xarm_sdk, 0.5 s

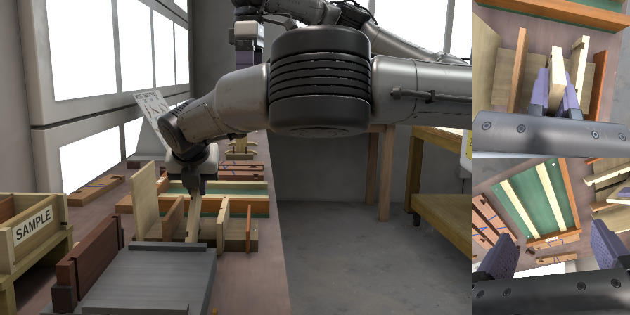R 560 -158 341, 0 0 -100, 0 100 0, 94. L 626 52 108, 10 -62 -78, -99 -17 0, 11. Base. Camera 371 812 330, 22 -95 -20, -97 -22 0
right.set_servo_cartesian([560.3, -158.1, 341.0, 180.0, 0.0, 180.0])
right.set_gripper_position(850)
left.set_servo_cartesian([626.0, 51.7, 108.1, 179.8, -39.2, -80.2])
left.set_gripper_position(102)
base.move(0.0, 0.0, 0.0)

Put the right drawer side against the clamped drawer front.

right.set_servo_cartesian([560.7, -157.5, 341.4, 180.0, 0.0, 180.0])
left.set_servo_cartesian([623.8, 71.4, 121.3, 180.4, -47.7, -80.7])
left.set_gripper_position(0)
base.move(-0.1, 0.0, 0.0)
